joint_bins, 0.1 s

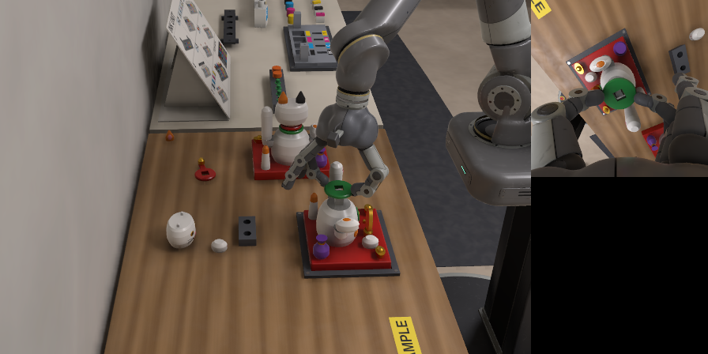R joints 31 14 66 119 -30 57 57, 459 231 138, 9 10 -99, 87 -49 3, 46, tips 0 -36 158, 30 96 176, 0 34 160, -30 96 176. Torso joints 643. Base. Camera 647 1365 904, -3 -84 -54, -100 4 0

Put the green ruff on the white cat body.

127 129 127 129 127 127 129 53 128 128 128 128 128 128 128 128 128 128 128 128 128 128 128 128
